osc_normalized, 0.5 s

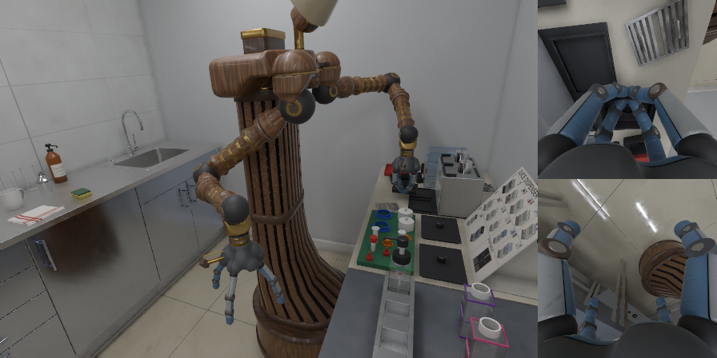R 3 -616 57, 0 0 -100, 0 100 0, 195, tips 0 -110 179, 109 0 179, 0 109 179, -109 0 179. L 466 237 63, 0 0 -100, -81 -58 0, 2, tips 0 11 177, 10 1 177, -1 -11 177, -11 -1 177. Base. Camera 383 -1243 695, -37 86 -36, 93 36 -9

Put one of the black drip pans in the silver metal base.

[0.000, 0.000, 0.000, 0.000, 0.000, 0.000, -1.00, 0.000, 0.000, 0.000, 0.000, 0.000, 0.000, 0.000, 0.000, 0.000, 0.000, 0.000, 0.000, 0.054, -0.073, 0.008, 0.011, -0.005, -0.556, 1.00, 0.000, 0.000, 0.000, 0.000, -0.006, 0.000, 0.000, 0.000, 0.000, 0.000, 0.007, 0.000, 0.000, 0.000, 0.000]
